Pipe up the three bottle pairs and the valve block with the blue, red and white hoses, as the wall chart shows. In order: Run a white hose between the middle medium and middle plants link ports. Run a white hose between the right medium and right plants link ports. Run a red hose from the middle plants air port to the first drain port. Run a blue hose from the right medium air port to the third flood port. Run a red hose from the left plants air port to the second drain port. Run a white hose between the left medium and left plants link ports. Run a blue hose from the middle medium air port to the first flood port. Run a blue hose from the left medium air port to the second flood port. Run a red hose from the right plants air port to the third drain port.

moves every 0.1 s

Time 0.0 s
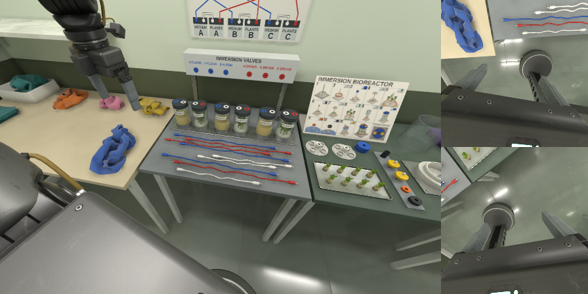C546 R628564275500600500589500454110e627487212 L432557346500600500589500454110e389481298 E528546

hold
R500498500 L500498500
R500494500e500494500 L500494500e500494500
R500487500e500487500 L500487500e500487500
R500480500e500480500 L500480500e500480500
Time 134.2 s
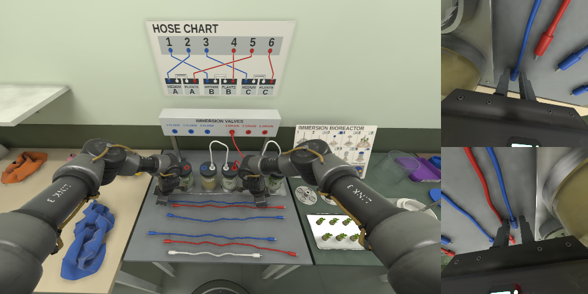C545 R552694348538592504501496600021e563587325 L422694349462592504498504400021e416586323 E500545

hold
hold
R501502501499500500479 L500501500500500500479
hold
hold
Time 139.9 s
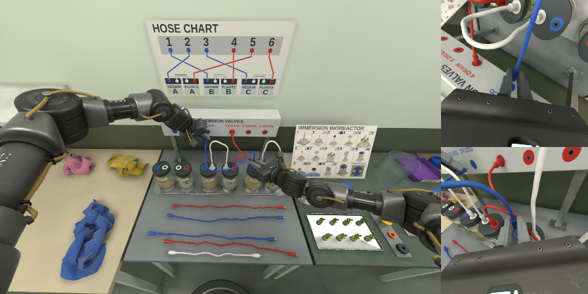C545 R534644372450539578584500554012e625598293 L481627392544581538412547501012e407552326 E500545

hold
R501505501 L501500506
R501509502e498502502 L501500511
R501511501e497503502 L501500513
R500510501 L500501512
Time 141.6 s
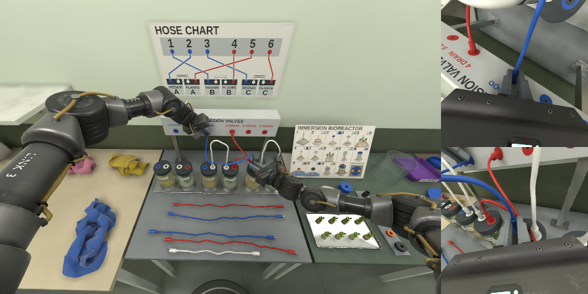C544 R535650376450535579585500553012e622603296 L482628406543581540412547501012e418555332 E500545

R501507509499500500500 L501508510499500500500
hold
hold
hold
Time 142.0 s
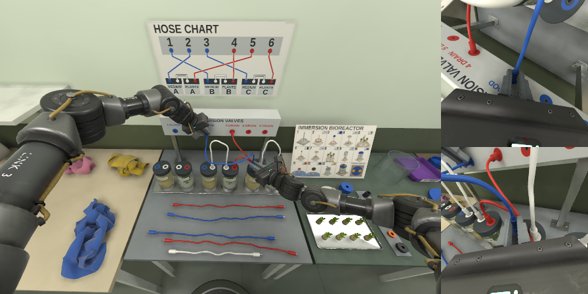C545 R534650375450534579584500553012e622603294 L481627404544581538412547501012e416554330 E500545

hold
hold
R502505504496500498500 L502508511500499500510
R503503503495500497500 L502508511500499500509
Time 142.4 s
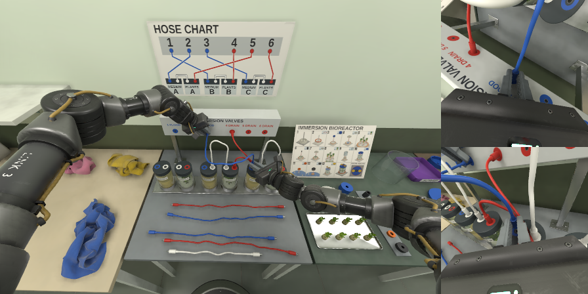C545 R534650376450535579585500553012e622602294 L482627404544581538412547501012e416554330 E500545

R504499503
R503493503498501499500 L503507507
R502490504
R501491504499500500500
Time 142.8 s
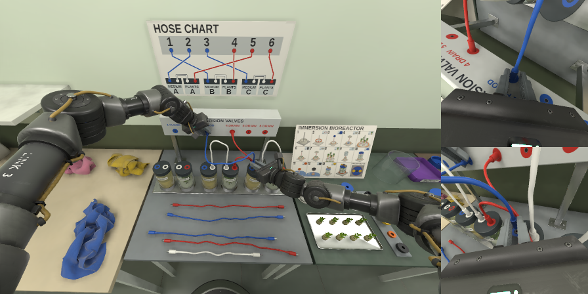C545 R535647375451539578585500553012e624599294 L481627404544581539412547501021e416554330 E500545

R501495504
R501498504
R501500504
hold
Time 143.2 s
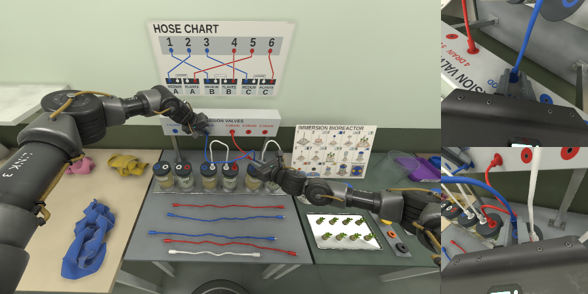C545 R535645375451539578585500553012e625598294 L481627404544581539412547501021e416554329 E500545

hold
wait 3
R501504505
R501505507
R500505507
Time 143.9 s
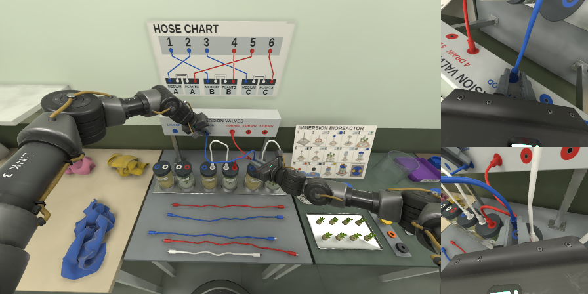C545 R535645375451539578585500553012e624598294 L481627404544581539412547501021e416554329 E500545

hold
hold
hold
R501502501500500500500e501497501
R501501499
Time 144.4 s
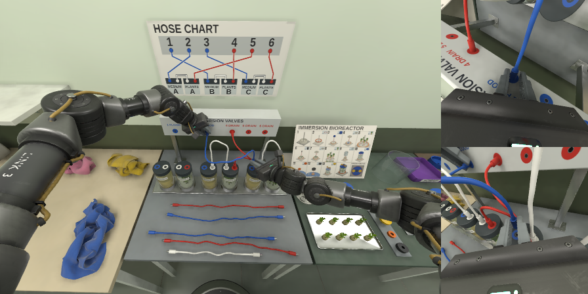C545 R535645375451539578585500553012e624598295 L481628404544581539412547501021e416554329 E500545

R500504499
R500508501500500500500
R500511503
R501512504
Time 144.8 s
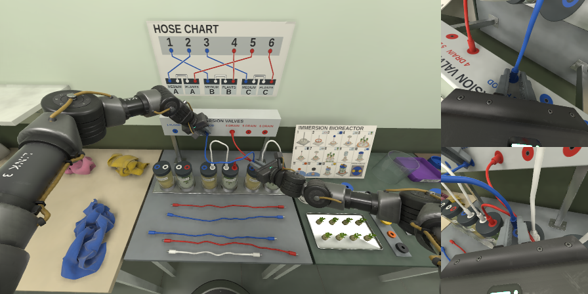C545 R535647374451539578585500553012e624599294 L481628404544581539412547501021e416554329 E500545

R501512503
R502511503
R502511503
R502511504
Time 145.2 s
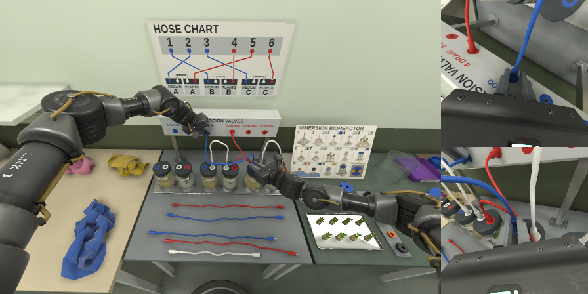C545 R535650374451538578584500553012e623601294 L481628404544581539412547501021e416554330 E500545

R501512503
R501512504498500499500
hold
R501510504
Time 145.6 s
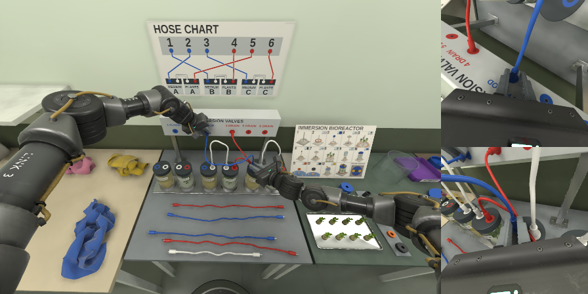C545 R535651375451538578584500554012e623602294 L481628405544581539412547501021e417554330 E500545

hold
hold
R501514504497500499500
R501519504496500498500
R501525504
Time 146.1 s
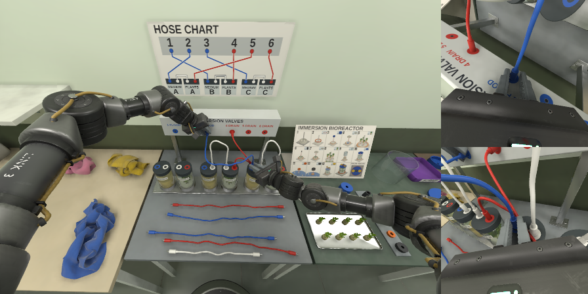C545 R535652375450539578584500554012e622602294 L481628405544581539412547501021e417554330 E500545

R501530504495501497500
R501531504494501497500 L502506507
hold
R501530504493500496500 L500506507
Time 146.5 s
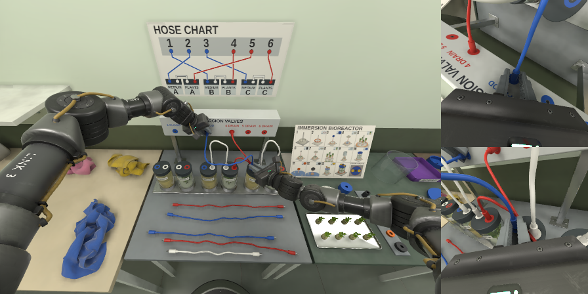C544 R534652376450537578585500553012e621603295 L482628406543581539412547501021e417555331 E500545

R501529504
R501522504495500497500 L500505507
R501515504497500498500e499499502
R501508504498500499500e500497502
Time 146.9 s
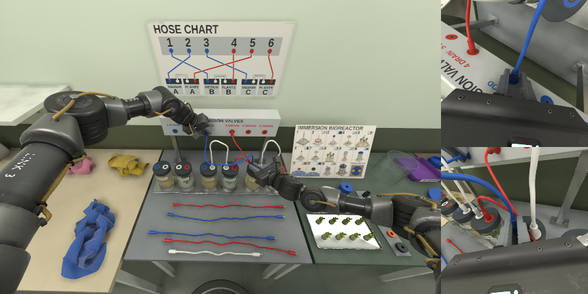C545 R534652375450537578584500554012e622603294 L482628405544581539412547501021e417555330 E500545

R501503504499500500500
R501501504
L500504507500499501500
hold
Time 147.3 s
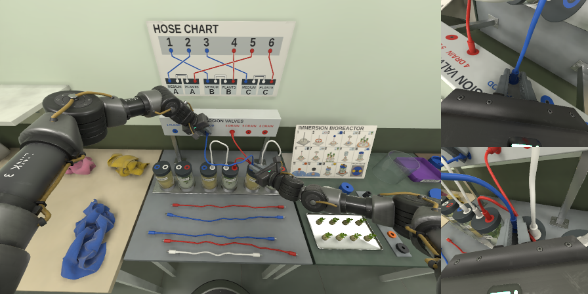C545 R534652374450538578584500554012e622602293 L482628404544581538412547501021e417554329 E500545

R501502504
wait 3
R501503504500500500510
R501503504500500500505
hold
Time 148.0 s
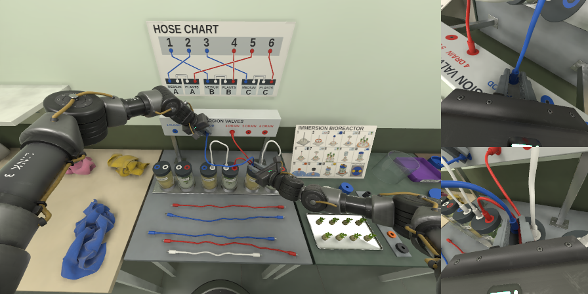C545 R534652374450537578584500554022e622602293 L482628404544582538412547501021e417554329 E500545

hold
hold
hold
R501501503
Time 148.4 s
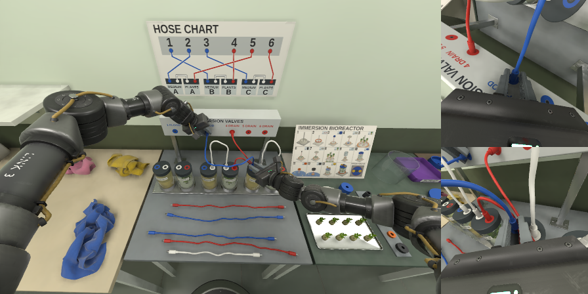C545 R534652374450537578584500554017e622602293 L482628404544582538412547501021e417554329 E500545

R500498505498501499500
R500497506
hold
hold
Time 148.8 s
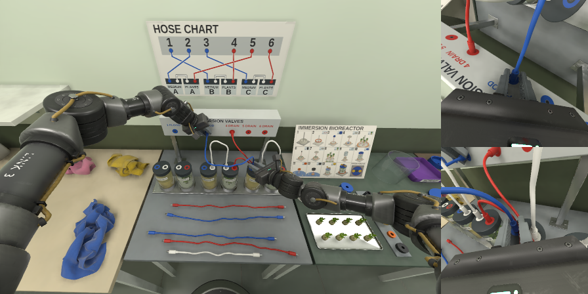C545 R534651375451539578584500554017e622601294 L482628404544582538412547501021e417554329 E500545

hold
R500501504500500500483
hold
hold
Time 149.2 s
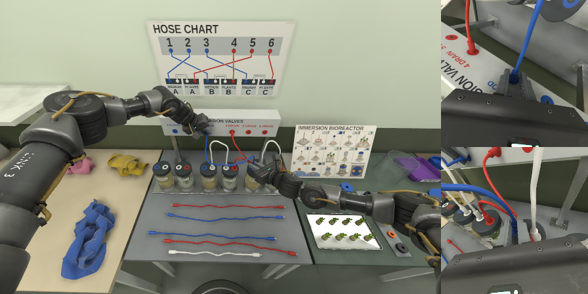C545 R534650375451539578584500554013e622601294 L482628404544582538412547501021e417554329 E500545

hold
hold
hold
hold
R501510503498500499500
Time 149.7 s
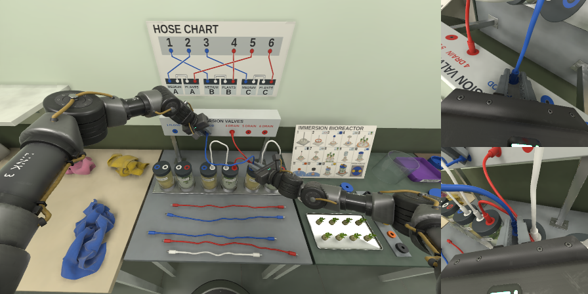C545 R534650375451539578584500554012e622601294 L482628404544582538412547501021e417554329 E500545

R501517503497500498500
R501524503497500496500
R500530503496500495500
R501529504494500495500
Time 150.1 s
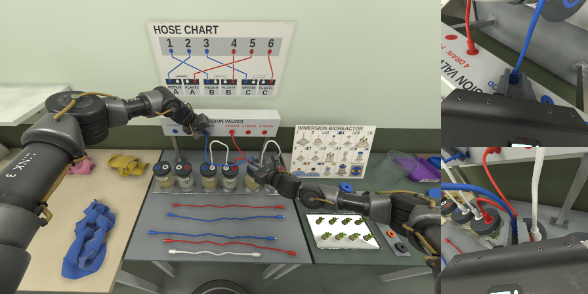C544 R534652376451539578584499554012e621602296 L482629405543581539411547501021e417555330 E500545

R502526504491501496500 L500504507
R502526504492500498500
R502525503495500500500
R502525503498500500500
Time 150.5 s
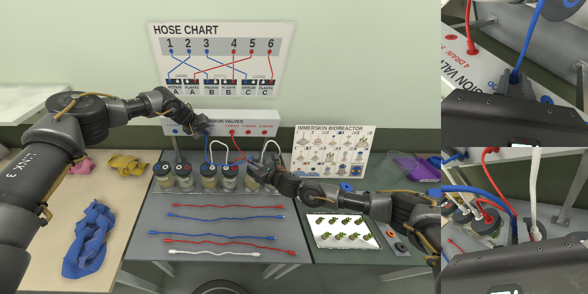C544 R534652376450540577584501554012e621602296 L482628405543581539411547501021e418555331 E500545

R502525502500500498500
R502525502497500497500
R502524503495500496500
R501518503e498497505
